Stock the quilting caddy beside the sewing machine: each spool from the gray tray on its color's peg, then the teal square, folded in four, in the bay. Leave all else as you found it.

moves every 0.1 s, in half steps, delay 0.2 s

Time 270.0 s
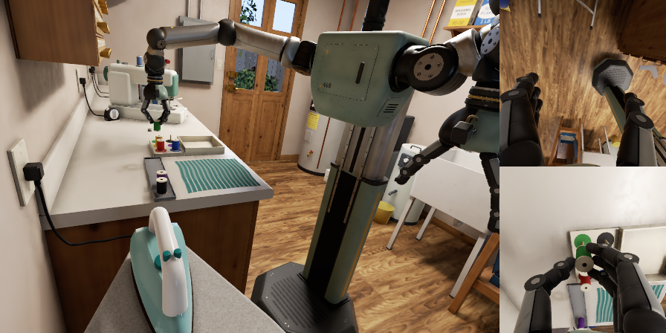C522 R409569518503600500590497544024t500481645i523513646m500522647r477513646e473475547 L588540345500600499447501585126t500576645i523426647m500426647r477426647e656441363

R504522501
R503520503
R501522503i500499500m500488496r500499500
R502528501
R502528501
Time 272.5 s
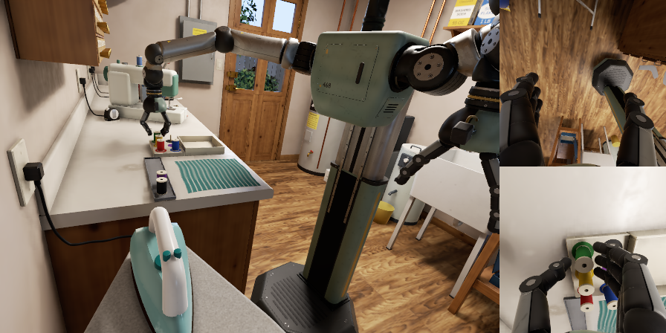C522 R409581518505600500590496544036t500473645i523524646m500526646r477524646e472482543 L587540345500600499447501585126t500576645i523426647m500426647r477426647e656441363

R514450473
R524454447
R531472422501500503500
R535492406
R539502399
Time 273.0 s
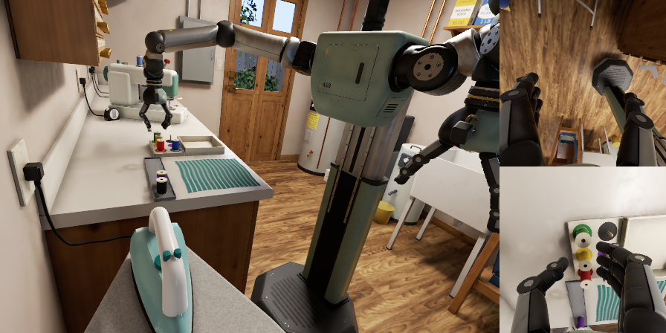C522 R412570510504600500590496544042t500469645i523529646m500529646r477529646e472477543 L588540345500600499447501585126t500576645i523426647m500426647r477426647e656441363

R540502397
R538502401499502502500
R538502401e495498443
R538502401e497500433
R538500401e500502432
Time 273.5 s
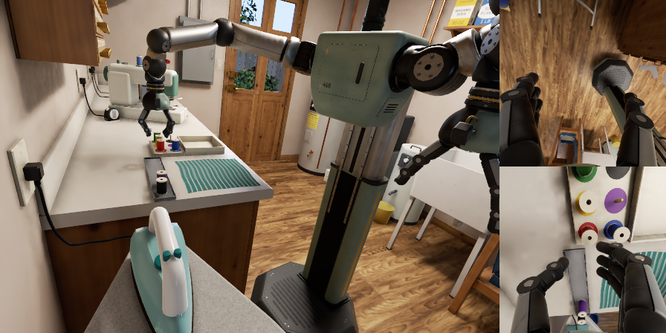C522 R423571482503600501590497543043t500469645i523529646m500529646r477529646e471476533 L587540345500600499447501585126t500576645i523426647m500426647r477426647e655441363

R539502399499500502500
R537500399
R538502401
R538502403499500502500
R536502402
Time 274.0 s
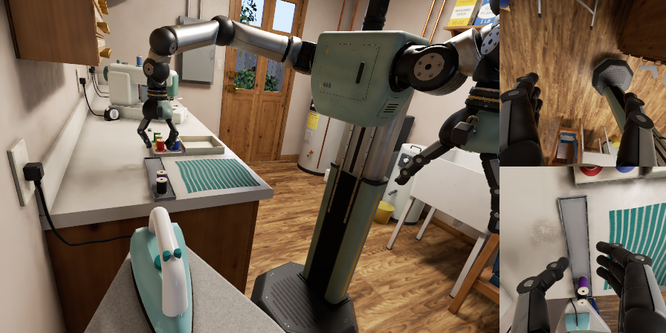C522 R433572454502600501590498543043t500469645i523529646m500529646r477529646e471477514 L588540345500600499447501585126t500576645i523426647m500426647r477426647e656441363

R536502409
R530500426
R521500450499500502500
R510500478
hold
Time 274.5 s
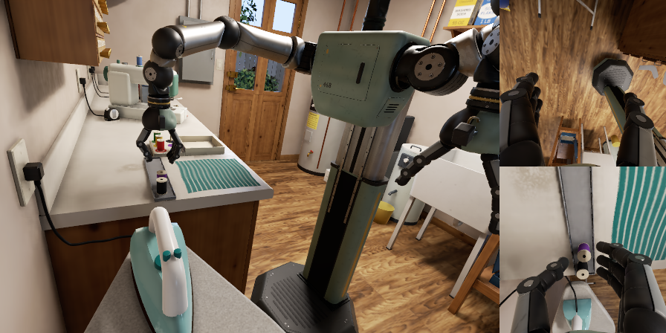C522 R442573429501600501590499543043t500469645i523529646m500529646r477529646e477480492 L588540345500600499447500585126t500576645i523426647m500426647r477426647e656441363

hold
hold
hold
hold
hold
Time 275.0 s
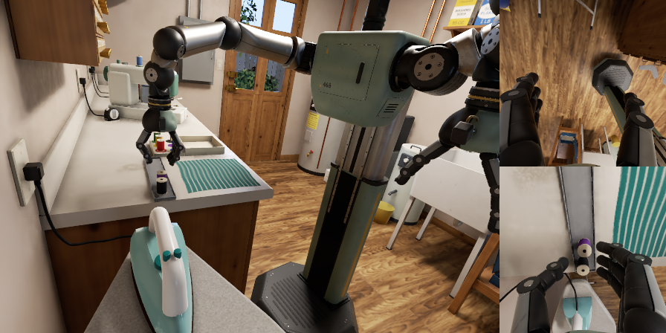C522 R442573428500600501590499543043t500469645i523529646m500529646r477529646e478480489 L588540345500600499447501585126t500576645i523426647m500426647r477426647e656441363

hold
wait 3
R500498504
R500498506
hold
hold
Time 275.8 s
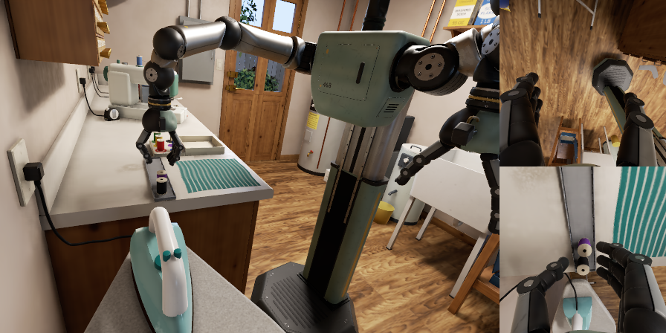C522 R442573427500600501590499543043t500469645i523529646m500529646r477529646e478480489 L588540345500600499447500585126t500576645i523426647m500426647r477426647e656441363

hold
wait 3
R504514501498498499500
R506530502497498501500t500502500i500499500m500499500r500499500
R503538503t500503499
R501538503t500506499i500498500m500497500r500498500
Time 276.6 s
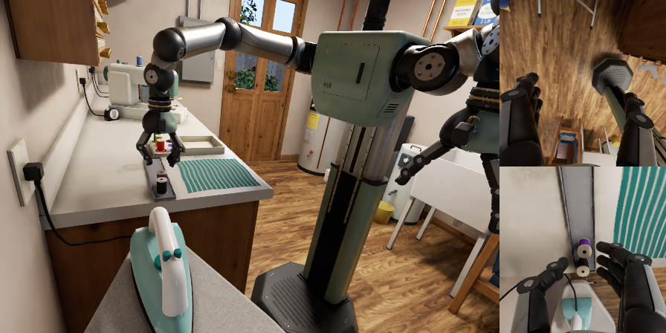C522 R443575428500600500590500544043t500469645i523529646m500529646r477529646e478481490 L588540345500600499447500585126t500576645i523426647m500426647r477426647e656441363

R501534503t500503500i500498500r500498500
R503526503t500501500i500499500m500499500r500499500
R503512503t500504499i500497500m500498500r500497500
R501502503t500500501i500498500r500498500
Rt500503500i500499500r500499500
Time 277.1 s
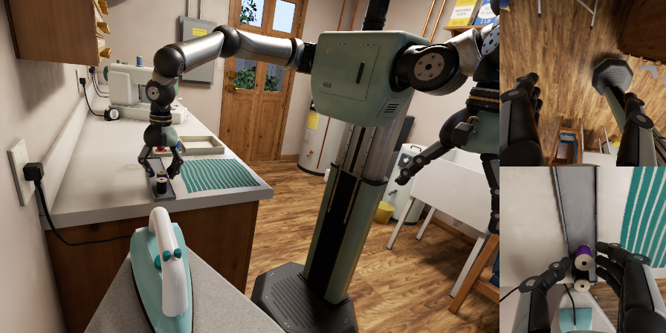C522 R443584427500600500590500544036t500473645i523527646m500527646r477527646e477487489 L588540345500600499447500585126t500576645i523426647m500426647r477426647e656441363

Rt500500501i500499500r500499500
Rt500504500i500496500m500496500r500496500
Rt500505500
Rt500505500i500496500m500495500r500496500
Rt500505500i500496500m500495500r500496500
Rt500500499i500496500m500501500r500496500
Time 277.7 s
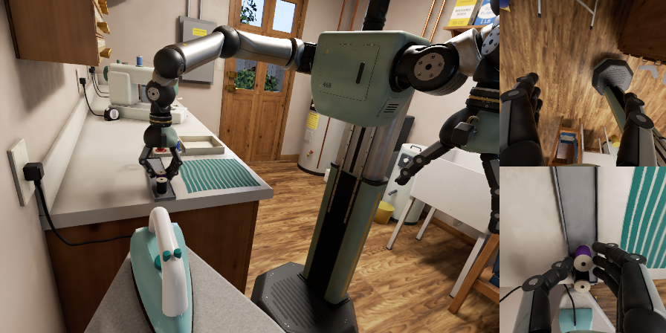C522 R443585427500600500590500544027t500478645i523522646m500523646r477522646e477487489 L588540345500600499447500585126t500576645i523426647m500426647r477426647e656441363

Rt500499499i500496500r500496500
Rt500504499i500501500m500497499r500501500
Rt500508498i500500499m500495499r500500499
Rt500511497i500498499m500493498r500498499
Rt500509497
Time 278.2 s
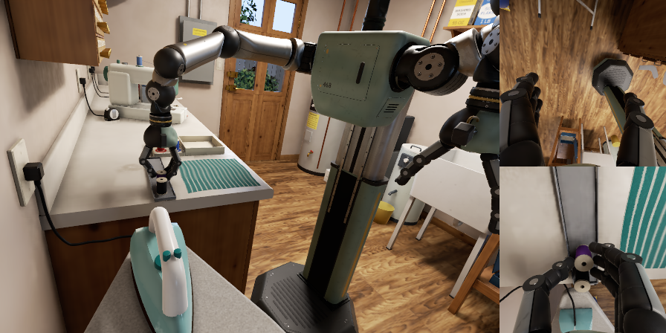C522 R443584427500600500590500544026t500479645i523518646m500523647r477519646e477487489 L588540345500600499447500585126t500576645i523426647m500426647r477426647e656441363

Rt500507498m500492498
Rm500491498
Rm500490498
hold
R500488504
R501468503
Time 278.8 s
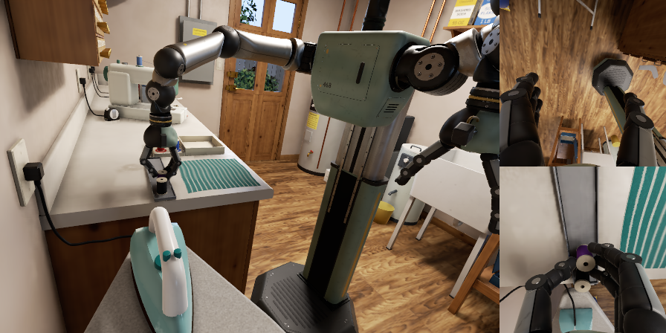C522 R443584427500600500590500544024t500483644i523516645m500524647r477516645e477487489 L588540345500600499447500585126t500576645i523426647m500426647r477426647e656441363

R502446507
R500428517
R494430538e494444534
R492450567e487446557
R488472591e482466579
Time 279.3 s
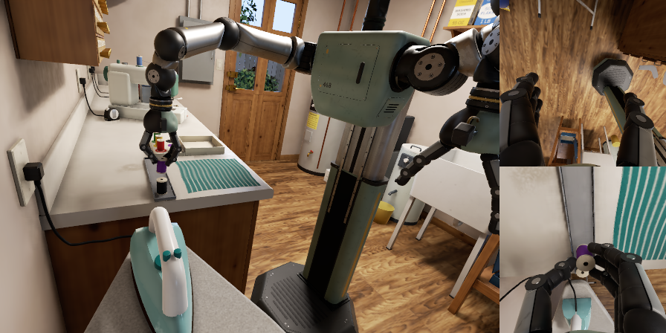C522 R442572429499600500590501543024t500482644i523516645m500524647r477516645e476481492 L588540345500600499447500585126t500576645i523426647m500426647r477426647e656441363

R485490599e482484583
R484498603
R484500603
R485500603
R485500603501500498500
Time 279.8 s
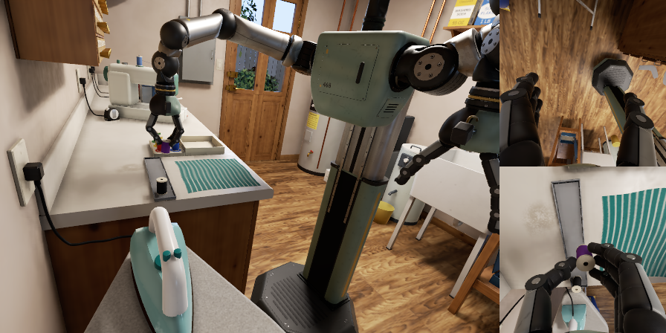C522 R438567454499600499590501544024t500482644i523516645m500524647r477516645e472471515 L587540345500600499447500585126t500576645i523426647m500426647r477426647e656441363

R484500603
R485502605
R485502603
R484500603e515500569
R484500601e517500564
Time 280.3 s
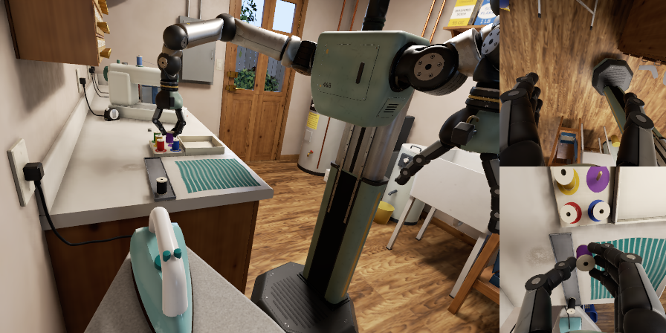C522 R433567482500600500590500544024t500482644i523516645m500524647r477516645e472472539 L588540345500600499447500585126t500576645i523426647m500426647r477426647e656441363

R486500601
R489500588
R491500565
R494500538
R498498516
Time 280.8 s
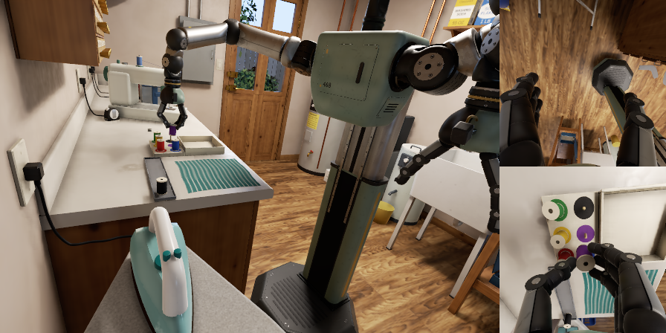C522 R429568508500600499590500543024t500483644i523516645m500524647r477516645e477473558 L588540345500600499447501585126t500576645i523426647m500426647r477426647e655441363

hold
hold
hold
hold
hold
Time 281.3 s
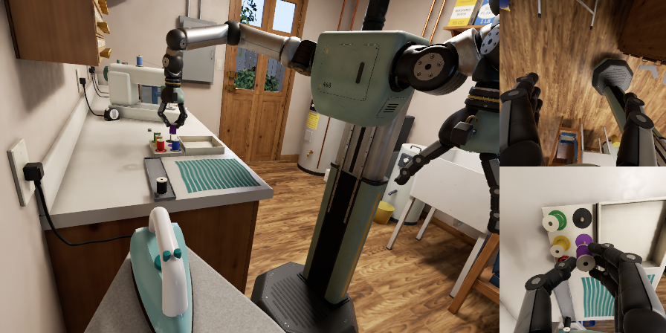C522 R428568511500600500590500543024t500483644i523516645m500524647r477516645e479473561 L587540345500600499447501585126t500576645i523426647m500426647r477426647e655441363

R503498499
R503498497
Rt500505499m500489497
hold
hold
hold
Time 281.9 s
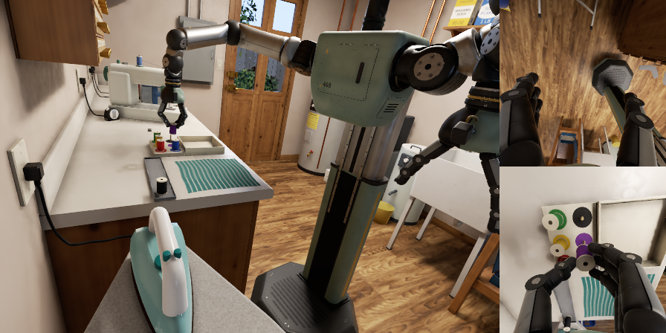C522 R428568510500600500590500543024t500482645i523516645m500524647r477516645e478473560 L587540345500600499447501585126t500576645i523426647m500426647r477426647e655441363

hold
Rt500507498i500499500r500499500
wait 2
R501504503501500496500
R499512502502500494500
R499518502
R501520503
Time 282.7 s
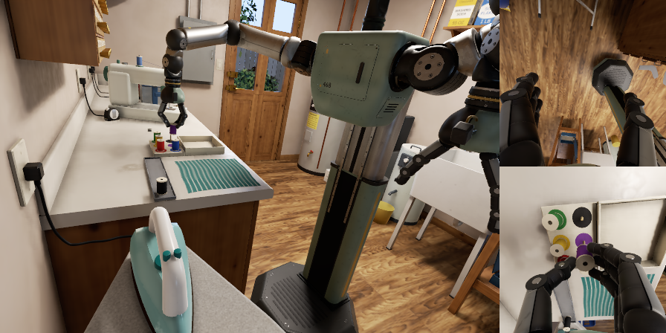C522 R428568511501600500590499544024t500482645i523515645m500523647r477515645e478473559 L588540345500600499447501585126t500576645i523426647m500426647r477426647e655441363

R501520503
R504522501
R504526501
R502528501
R502526501
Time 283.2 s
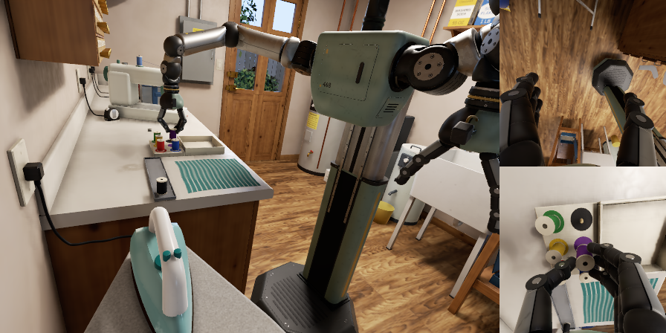C522 R428574511503600501590497543024t500482645i523515645m500523647r477515645e477476558 L588540345500600499447501585126t500576645i523426647m500426647r477426647e655441363

R502522501
R502514501
hold
hold
hold
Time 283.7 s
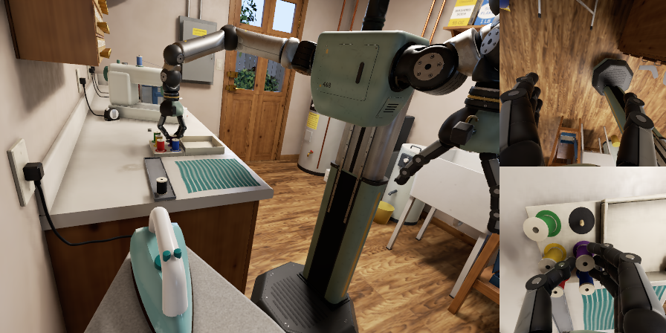C522 R428581511503600501590497543024t500482645i523515645m500523647r477515645e476479557 L587540345500600499447501585126t500576645i523426647m500426647r477426647e655441363

Rt500505498m500492498
Rt500502499m500497499
Rt500499500m500501500
Ri500501500r500501500
Rt500499500i500502500m500501500r500502500
Rt500499500m500501500
Rt500497500i500504500m500503500r500504500
Rt500492500i500506501m500505500r500506501
Rt500493500i500506501m500503500r500506501
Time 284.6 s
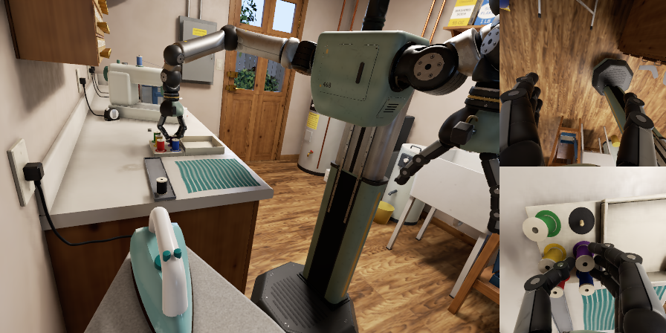C522 R428581511503600501590497543028t500480645i523517645m500526647r477517645e476479557 L587540345500600499447501585126t500576645i523426647m500426647r477426647e655441363

Rt500496500i500505501m500500499r500505501
R502494501
R502476501t500496500i500505501m500502500r500505501
R501456496t500495500i500506500m500503500r500506500
R507450470m500502500
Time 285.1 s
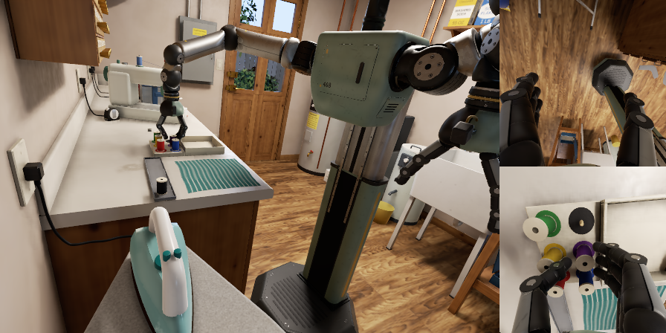C522 R428580511503600501590497543037t500474645i523524646m500528646r477524646e476479557 L587540345500600499447501585126t500576645i523426647m500426647r477426647e655441363

R513454443
R517474419m500499500
R520492401
R522500393500500500500
R522502393e485496420
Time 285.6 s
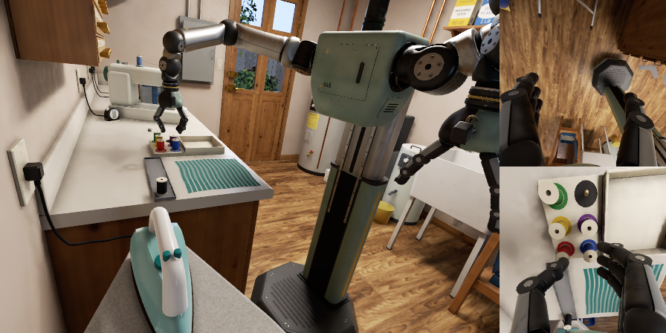C522 R431570497503600501590497543043t500469645i523529646m500530647r477529646e475474552 L588540345500600499447501585126t500576645i523426647m500426647r477426647e655441363

R521502397499500502500e488498417
R522500395e492500412
R522500395
R521502397
R522502395497500501500
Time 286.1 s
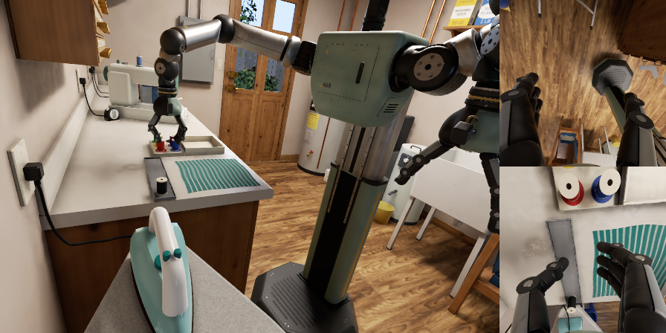C522 R436571467502600501590498543043t500469645i523530646m500529647r477530646e471474529 L588540345500600499447501585126t500576645i523426647m500426647r477426647e656441363

R522502395
R521500397499502502500
R521502397
R520502401499500502500
R521502401
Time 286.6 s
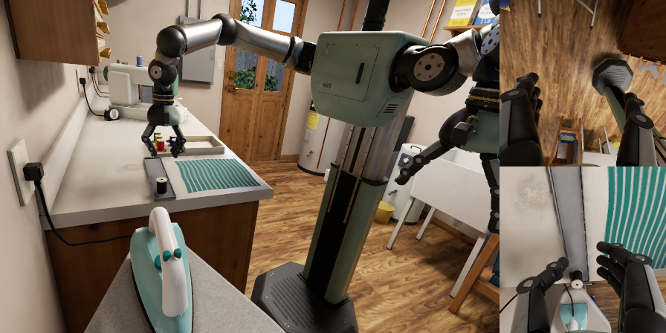C522 R442572438502600501590498543043t500469645i523530646m500529647r477530646e473477503 L588540345500600499447501585126t500576645i523426647m500426647r477426647e656441363

R516500423
R512500445
R505498474
R501498496
R500498506497500501500
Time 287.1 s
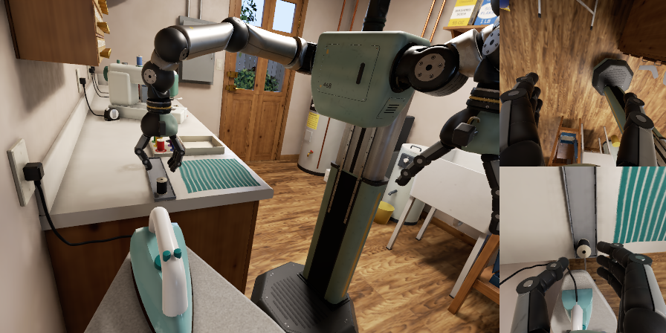C522 R446573416501600501590498543043t500469645i523530646m500529647r477530646e484482478 L588540345500600499447500585126t500576645i523426647m500426647r477426647e656441364

hold
hold
hold
hold
hold
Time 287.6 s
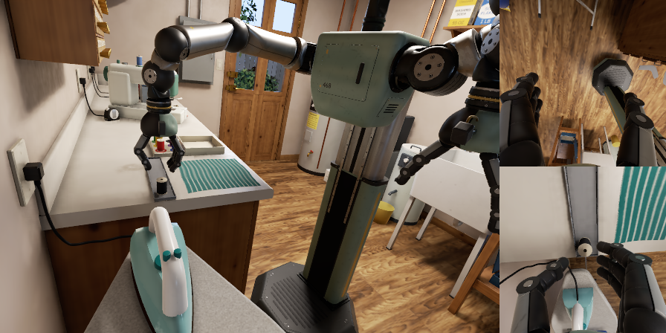C522 R446573416501600500590499543043t500469645i523530646m500529647r477530646e484482477 L588540345500600499447501585126t500576645i523426647m500426647r477426647e656441364

R502500507
hold
hold
hold
R503498503
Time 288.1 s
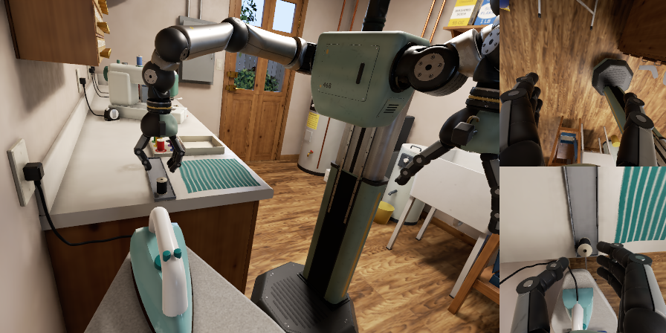C522 R446573416501600500590499543043t500469645i523530646m500529647r477530646e484482478 L588540345500600499447500585126t500576645i523426647m500426647r477426647e656441364

hold
hold
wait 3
R502514505
R505530504501500503500t500502500i500499500m500498500r500499500
R504538506m500499500
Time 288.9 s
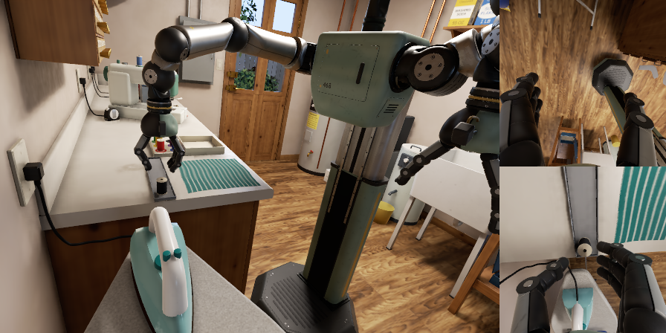C522 R446573416501600500590500543043t500469645i523530646m500529647r477530646e484482478 L588540345500600499447500585126t500576645i523426647m500426647r477426647e656441364

R502538505t500506499i500497500m500498500r500497500
R500532504t500503500m500497500
R503526503i500499500m500499500r500499500
R501512503t500505499i500498500m500497500r500498500
Rt500501500i500501500m500500501r500501500
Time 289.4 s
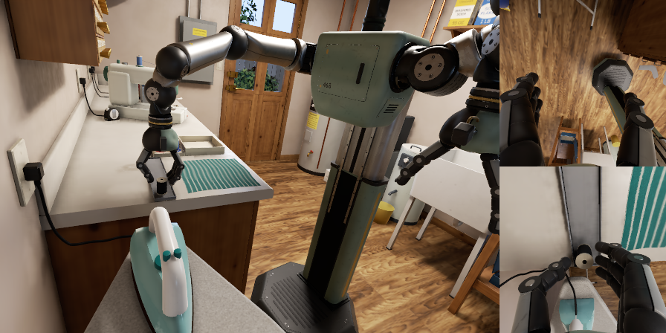C522 R446583416500600501590500543036t500473645i523527646m500526647r477527646e484487477 L588540345500600499447500585126t500576645i523426647m500426647r477426647e656441364

Rt500503499i500498500m500498500r500498500
Rt500501500
Rt500504500i500495500m500495499r500495500
Ri500492500m500495500r500492500
Rt500504500i500496500m500495500r500496500
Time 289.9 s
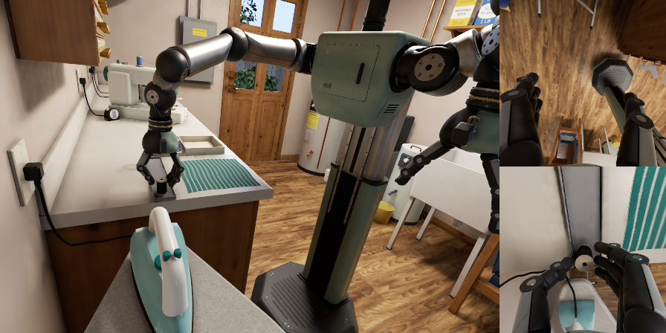C522 R446584416500600501590500543032t500476644i523525646m500525647r477525646e485489476 L588540345500600499447500585126t500576645i523426647m500426647r477426647e656441364

Rt500504500i500495500m500495500r500495500
Rt500501500i500501500m500499500r500501500
R502498505t500503499i500499500m500497499r500499500
Rt500506498i500498499m500495498r500498499
Rt500507497i500497499r500497499
